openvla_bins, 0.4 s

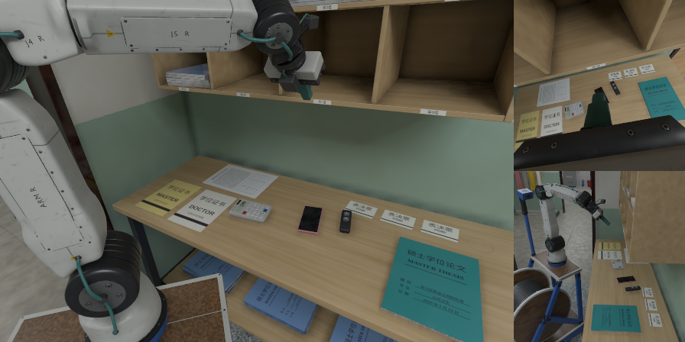R 117 -182 667, 41 32 85, 85 21 -49, 0. Camera 1468, -6 -88 -48

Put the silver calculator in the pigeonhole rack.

121 148 159 126 98 111 93
